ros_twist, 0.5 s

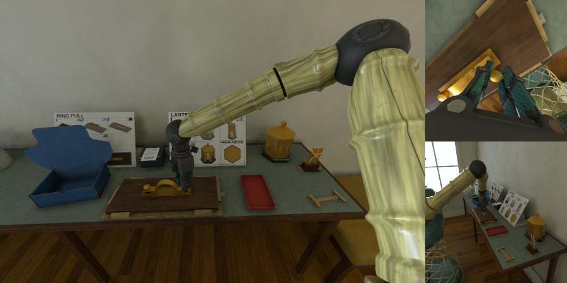R 613 77 865, 0 0 -100, -82 -58 0, 23. Camera 140 -5 1349, 85 -5 -52, -6 -100 0

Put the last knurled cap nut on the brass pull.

twist: {linear: {x: 0.041, y: 0.014, z: -0.036}, angular: {x: 0.00, y: 0.00, z: 0.00}}
gripper: {position: 0.012}
